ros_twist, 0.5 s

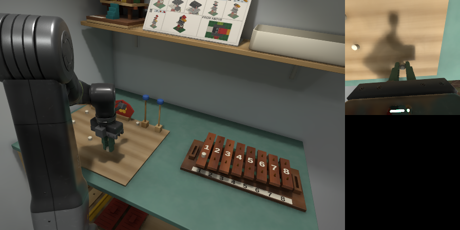R 413 177 66, 0 1 -100, 0 -100 -1, 16. Base. Camera -81 -255 606, 80 30 -51, 40 -91 9

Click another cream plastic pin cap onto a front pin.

twist: {linear: {x: 0.078, y: -0.228, z: 0.037}, angular: {x: 0.01, y: 0.01, z: 0.03}}
gripper: {position: 0.000}
cmd_vel: {linear: {x: 0.000, y: 0.000}, angular: {z: 0.000}}
